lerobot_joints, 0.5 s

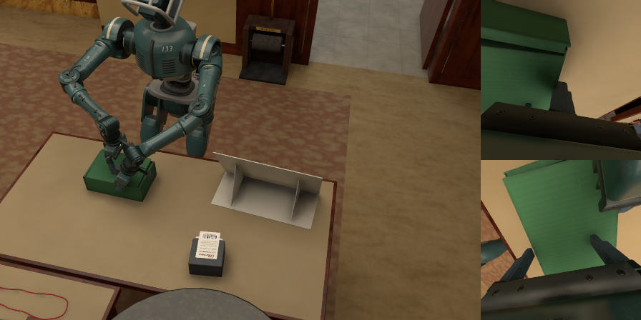R joints 82 12 -93 75 86 -85 -31, 494 -14 106, -5 0 -100, 100 8 -5, 110. L joints 81 17 -101 58 -74 53 -52, 605 41 77, 13 -41 -90, 99 8 10, 0. Torso joints 420. Base. Camera 1583 849 1470, -67 -21 -72, -32 95 2
{"right_j1.pos": 81.5, "right_j2.pos": 11.6, "right_j3.pos": -92.6, "right_j4.pos": 74.5, "right_j5.pos": 85.7, "right_j6.pos": -85.0, "right_j7.pos": -31.4, "right_grip.pos": 100, "left_j1.pos": 81.3, "left_j2.pos": 17.2, "left_j3.pos": -100.6, "left_j4.pos": 57.6, "left_j5.pos": -73.9, "left_j6.pos": 53.5, "left_j7.pos": -52.5, "left_grip.pos": 0, "t1.pos": 419.6, "forward.pos": 0.0, "left.pos": 0.0, "turn_left.pos": 0.0}

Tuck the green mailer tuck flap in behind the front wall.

{"right_j1.pos": 84.2, "right_j2.pos": 13.1, "right_j3.pos": -93.8, "right_j4.pos": 78.8, "right_j5.pos": 83.6, "right_j6.pos": -83.0, "right_j7.pos": -28.3, "right_grip.pos": 77, "left_j1.pos": 81.2, "left_j2.pos": 17.1, "left_j3.pos": -100.6, "left_j4.pos": 57.5, "left_j5.pos": -73.8, "left_j6.pos": 53.5, "left_j7.pos": -52.5, "left_grip.pos": 0, "t1.pos": 419.2, "forward.pos": 0.0, "left.pos": 0.2, "turn_left.pos": 0.0}
